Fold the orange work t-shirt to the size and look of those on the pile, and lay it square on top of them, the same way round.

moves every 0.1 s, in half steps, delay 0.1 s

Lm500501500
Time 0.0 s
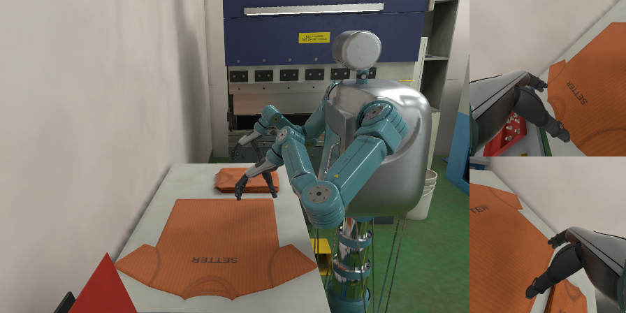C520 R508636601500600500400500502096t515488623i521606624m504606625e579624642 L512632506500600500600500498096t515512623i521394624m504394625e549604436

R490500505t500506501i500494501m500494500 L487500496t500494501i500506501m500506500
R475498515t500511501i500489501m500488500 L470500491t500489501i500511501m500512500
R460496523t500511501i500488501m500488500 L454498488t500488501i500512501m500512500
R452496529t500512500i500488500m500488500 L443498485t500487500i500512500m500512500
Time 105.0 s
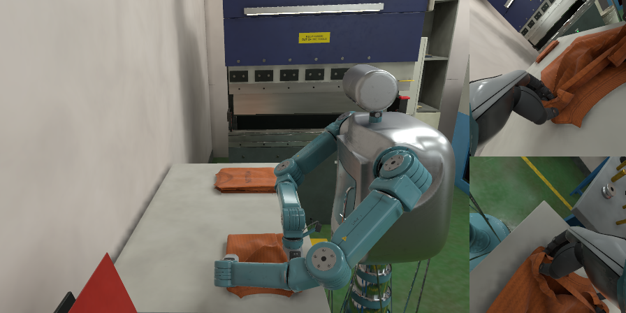C520 R542695480502588547495547412033t515523625i521572626m504569625e546632550 L491696481500595531501531405030t515477624i522431626m504433625e551637420

Rt500496500i500502500m500505500 Lm500493500
Li500498500
Lt500499500
hold
hold
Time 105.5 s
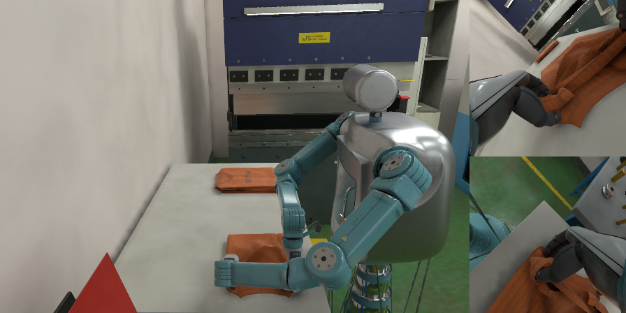C520 R542695480502588547495547412040t515519625i521574626m504574625e546632550 L491696481500595531501531405040t516480624i521426625m504426625e551637420

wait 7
R498486493494500500500 L501486493497500500500
R500472489489500500500 L501472484492500500500
R501460490486500501500 L499460483489500500500
R500456494483500501500 L500456489490500499500
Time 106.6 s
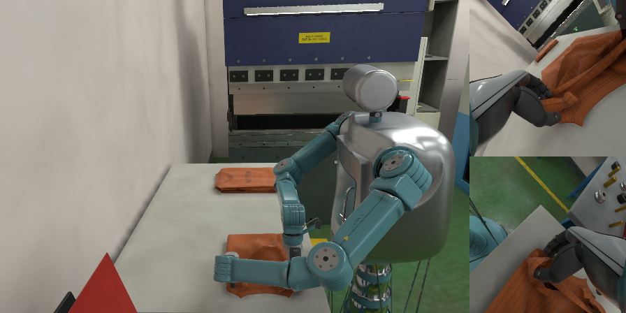C520 R542690478502591541495541409040t515519625i521574626m504574625e545631552 L491691479500597526501526403040t516480624i521426625m504426625e551634416

R500450503483500501500 L500450494490500499500
R502448513483500501500 L500450497487500499500
R504448520483500501500 L501450501489500500500e488464484
R504448528483500501500 L501452501490500499500
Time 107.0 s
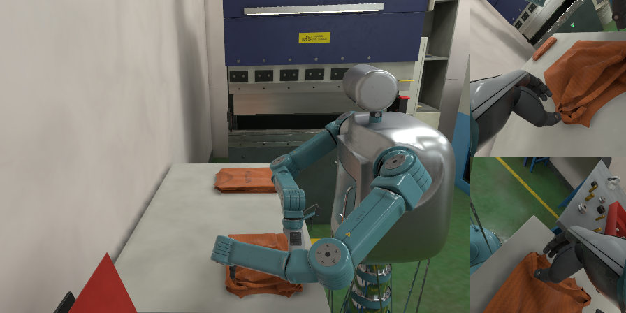C520 R543678481501596527494527404040t515519625i521574626m504574625e542630561 L491679478499599517501517401040t516480624i521426625m504426625e549627411

R504450534486500501500 L500454503490500499500
R504456539489500500500 L500460503492500500500
R504462539492500500500 L501466501494500500500
R504470537493500499500 L501474499496500499500
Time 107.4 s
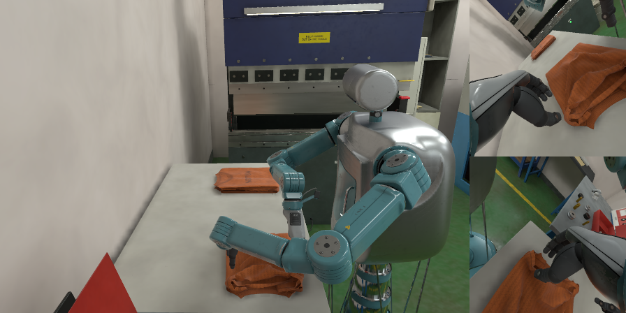C520 R544669488500598519494519402040t515519625i521574626m504574625e541629573 L491672478499599511502511401040t516480624i521426625m504426625e548622410

R502482521 L500484500
R502494507
hold
hold
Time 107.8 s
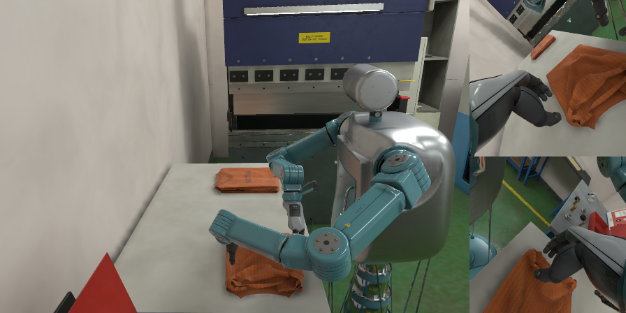C520 R544667490501599517494517402040t515519625i521574626m504574625e541629576 L491670478500599510502510401040t516480624i521426625m504426625e547621410

hold
B499501497
B496502487
B493505472
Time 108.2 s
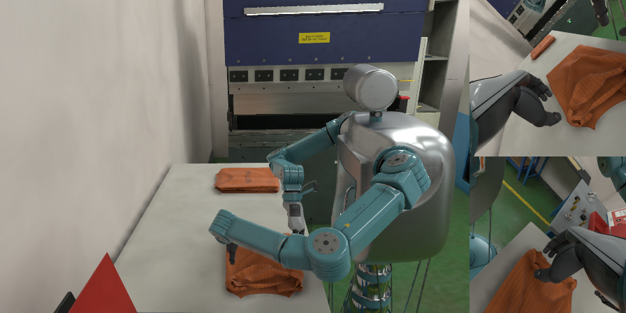C520 R544667491501598517493517402040t515519625i521574626m504574625e543628577 L491670479500599511500511401040t516480624i521426625m504426625e546621410

R501500501 B489508458
B486510447
B483512438
B482513432
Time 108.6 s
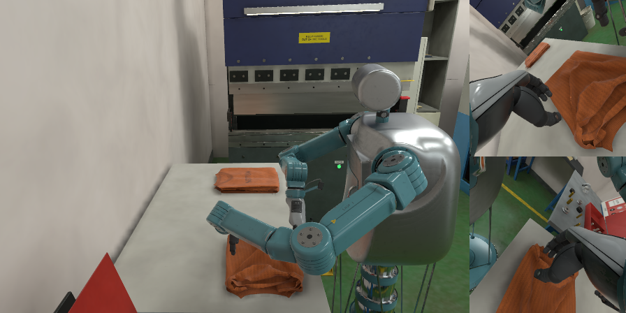C520 R549667500504598517475517405040t515519625i521574626m504574625e560629584 L494670498502599510482511402040t516480624i521426625m504426625e537621418

B481514429
B481514429
B482513433
B484511440
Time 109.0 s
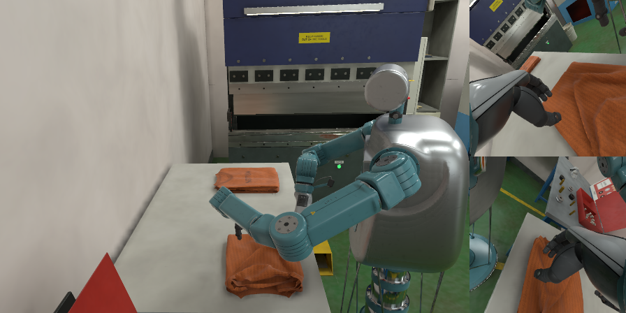C520 R555667507507598516457517411040t515519625i521574626m504574625e585629588 L502670516504599510463511408040t516480624i521426625m504426625e527621432

B487509449
B490507460
B493505474
B497503488
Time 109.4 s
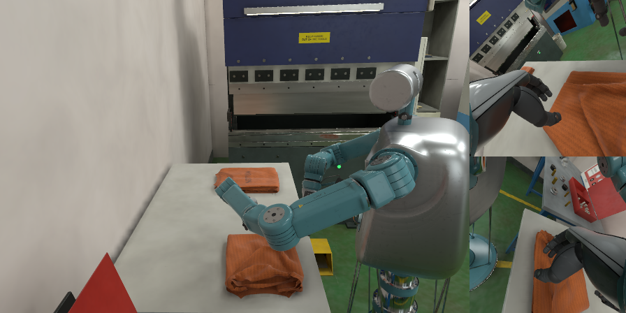C520 R560667512509599514446517417040t515519625i521574626m504574625e600629588 L508670527505599509452510413040t516480624i521426625m504426625e523621440

hold
hold
hold
hold
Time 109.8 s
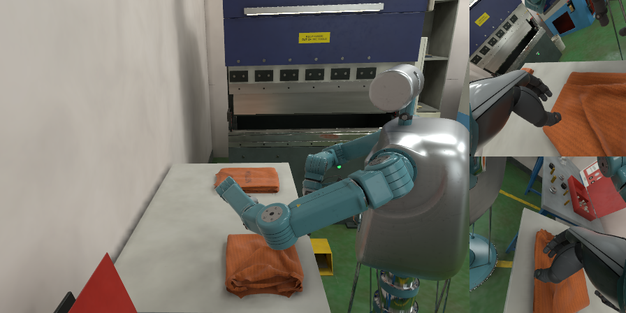C520 R560667512510598515446517418040t515519625i521574626m504574625e600629588 L508670528505599509452511413040t516480624i521426625m504426625e522621441

hold
hold
R497500503500506500500t500497500i500504500m500504500 L497500503500498500500t500504500i500496500m500496500
R493500507500512500500t500496500 L497500506499496501500
R492500509500516500500 L496500507499496501500
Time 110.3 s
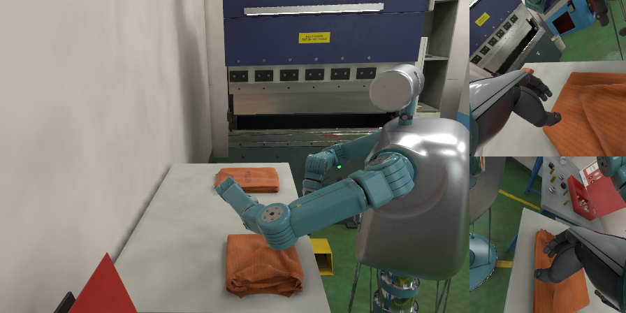C520 R560667512510598514444517419043t515518625i521576626m504576625e601629588 L508670528505599509453510413043t515482624i521424625m504424625e522621441

R491502510500518500500 L495500509499496501500
R492502512500520500500 L493500510497494503500
R492502512499520501500 L493500510496494502500
R491502513499522501500 L493500510497494500500
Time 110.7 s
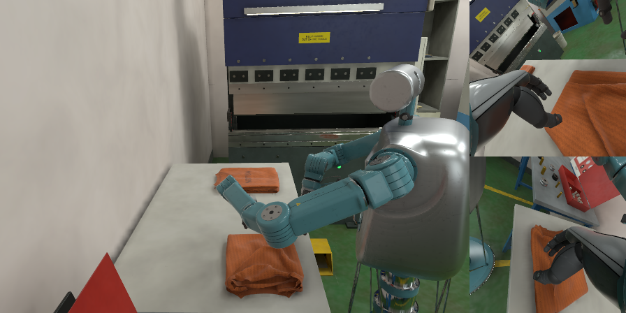C520 R558667515512599512433517428048t515515625i521578626m504578625e602630589 L507670530503600507456508411047t515484624i521422625m504422625e522621443

R489502515500524500500 L492502509497494500500
R489500515500526500500 L493502510497494503500
R489500515500526500500 L493500510497494503500
R489502515500526500500 L492500512497494503500
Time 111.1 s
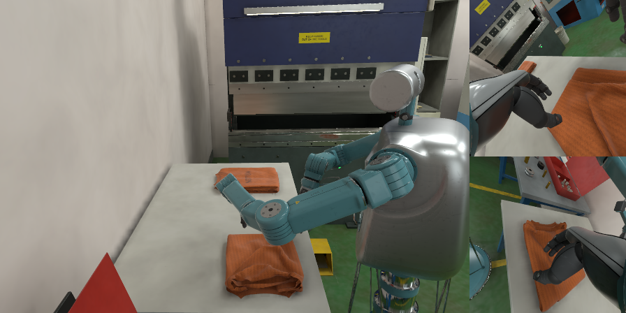C520 R556668517514599510421517441048t515515625i521578626m504578625e603631589 L505670532502600505460506409047t515484624i521422625m504422625e522620445

R489502515501528501500 L492502512497492500500
R488502516501530501500 L492502512497492500500
R488502516499530501500 L491500513496492502500
R489502517499532501500 L491500513496492502500
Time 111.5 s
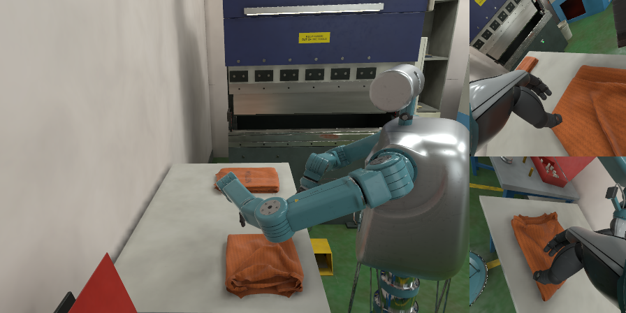C520 R553668521515599507410516460048t515515625i521578626m504578625e604632589 L503670534501600503465503406047t515484624i521422625m504422625e521620448

R491502519500532500500 L493502513496492502500
R491502519500532500500 L493502513497494503500
R489502520501534501500 L491500513497492503500
R489502520501534501500 L489500512496492502500
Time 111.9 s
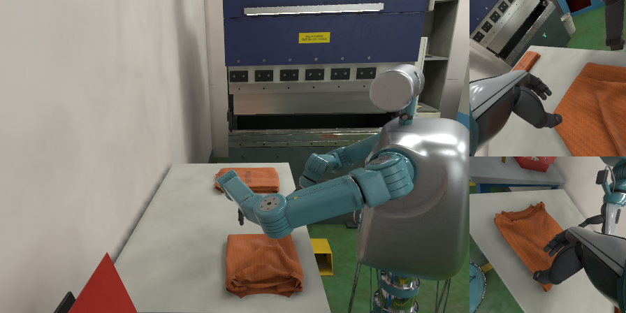C520 R551669525516599502403516483048t515515625i521578626m504578625e605634588 L501671537500600500470500405047t515484624i521422625m504422625e521619451

R489502520499534501500 L491500513497492500500
R489502520499536501500 L492502514497492500500
R491502522499536501500e500504497 L491502513496492502500
R491502522499536501500e500504497 L491502513496494502500
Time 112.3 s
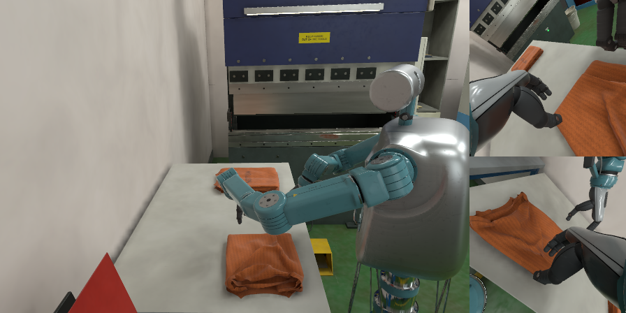C520 R548669529515599497402515512048t515515625i521578626m504578625e605636587 L499671540499600497477497403047t515484624i521422625m504422625e521618455

R491502522499536501500e503506494 L491502513496494502500
R491502522496538502500e504508493 L491502513496492502500
R494504521496538502500 L492500514497492500500
R494504521497536503500e501504496 L492502512497494500500
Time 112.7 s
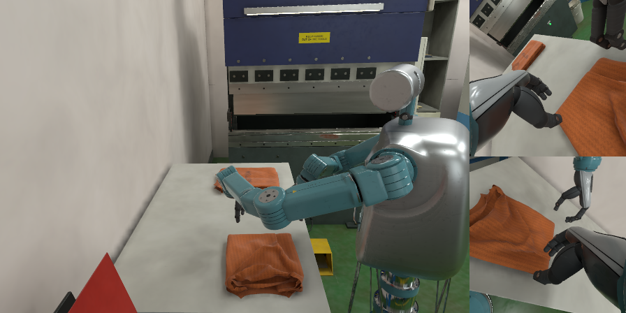C520 R547670534512599490409515539048t515515625i521578626m504578625e606638586 L497671543499600494482494402047t515484624i521422625m504422625e522617459

R494502521497536503500e493488505 L492502512499494501500
R494502521499538501500e485476511 L492502512497492503500
R494504521499538501500e484472512 L492500512496492502500
R495504520499536501500e486476509 L493500510497494500500
